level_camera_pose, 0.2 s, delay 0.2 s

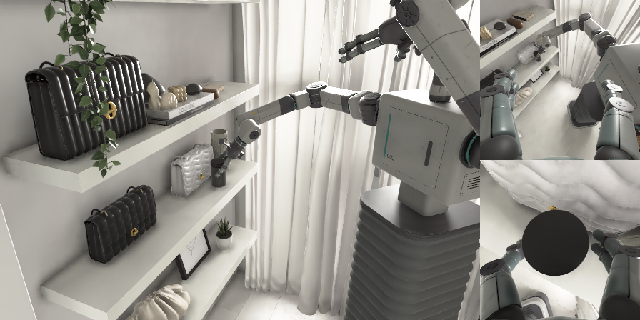R -105 670 1469, -63 77 -4, -5 1 100, 99, tips 0 -59 146, 12 57 147, -12 58 147. L 322 107 896, -21 56 80, 98 8 19, 126, tips 0 75 145, 12 -74 147, -12 -74 147. Camera 1731, 0 39 92, 100 1 0
R474668617437577496495501600099t500500500i500500500m500500500 L581527474479556580598508519126t500500500i500500500m500500500

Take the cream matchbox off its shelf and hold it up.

R474667617437577496495501600100i500501500m500501500 L581527474480556580598508519126
